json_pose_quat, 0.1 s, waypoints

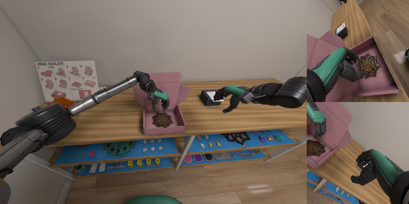R 468 -312 225, 20 4 -98, 96 18 20, 52, tips 15 13 124, 21 80 125, 4 81 125, -13 81 122, -27 83 109. L 533 -35 130, -1 8 -100, -26 96 8, 39, tips 15 -21 124, 21 -74 125, 4 -75 125, -13 -74 122, -28 -76 109. Base. Head 0 37. Camera 123 0 548, 74 0 -67, 0 -100 0
{"right": {"position": [0.468, -0.312, 0.225], "rotation": [0.065, 0.636, 0.765, 0.079], "gripper": 0.052, "thumb": [0.015, 0.013, 0.124], "index": [0.021, 0.080, 0.125], "middle": [0.004, 0.081, 0.125], "ring": [-0.013, 0.081, 0.122], "little": [-0.027, 0.083, 0.109]}, "left": {"position": [0.533, -0.035, 0.130], "rotation": [0.003, -0.133, 0.990, 0.042], "gripper": 0.039, "thumb": [0.015, -0.021, 0.124], "index": [0.021, -0.074, 0.125], "middle": [0.004, -0.075, 0.125], "ring": [-0.013, -0.074, 0.122], "little": [-0.028, -0.076, 0.109]}, "base": [0.000, 0.000, 0.000], "head": [0.001, 0.649]}

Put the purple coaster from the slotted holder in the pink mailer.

{"right": {"thumb": [0.016, 0.014, 0.124], "middle": [0.004, 0.080, 0.125], "little": [-0.027, 0.082, 0.109]}, "left": {"position": [0.525, 0.011, 0.151], "rotation": [0.000, -0.209, 0.978, 0.012], "gripper": 0.029, "thumb": [0.015, -0.025, 0.124], "index": [0.021, -0.071, 0.125], "middle": [0.004, -0.073, 0.125], "ring": [-0.013, -0.073, 0.122], "little": [-0.027, -0.076, 0.109]}, "head": [0.002, 0.649]}
